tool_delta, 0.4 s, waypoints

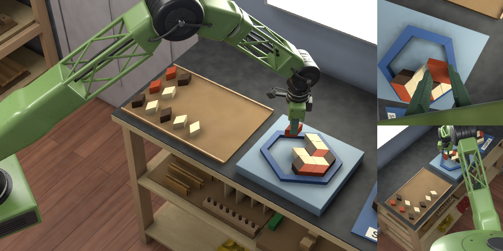R 275 1382 1362, -1 100 0, 12 0 99, 31. Base. Camera 1485, -3 70 71, 100 4 0

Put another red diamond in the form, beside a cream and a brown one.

R483485503500498502490 B500500500
